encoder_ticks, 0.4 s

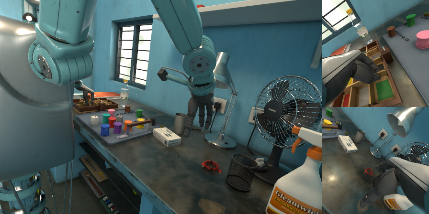R joints 24 147 -57 127 -1 15 118, 302 -500 206, 0 0 -100, 100 0 0, 96, tips 15 -12 123, 21 106 124, 4 106 125. L joints 36 77 -45 117 55 -50 52, 459 337 47, -2 -22 -97, -100 -6 4, 0, tips 12 -39 124, 22 -51 125, 4 -55 125. Torso joints 329. Base. Camera -135 -672 376, 79 56 -25, 60 -79 13
2317,3717,1403,3489,2040,2222,3391,96,15,-12,123,21,106,124,4,106,125,2458,2921,1537,3380,2676,1483,2641,0,12,-39,124,22,-51,125,4,-55,125,329,0,0,2048

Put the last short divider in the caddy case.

2316,3717,1404,3489,2040,2222,3391,96,15,-12,123,21,106,124,4,106,125,2456,2901,1529,3388,2618,1453,2661,0,17,-60,116,20,-39,120,5,-49,122,329,0,0,2048
